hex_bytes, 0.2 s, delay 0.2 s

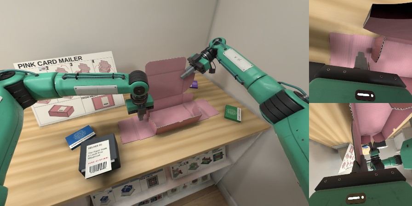R 141 303 572, -78 55 -30, 36 -1 -93, 3. L -66 444 419, -4 99 12, 94 0 34, 0. Base. Camera 487, 0 64 77, 100 0 0

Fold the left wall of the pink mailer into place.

7FC7FF804800800800FFF8017E27F37F97F2801FFF800800800
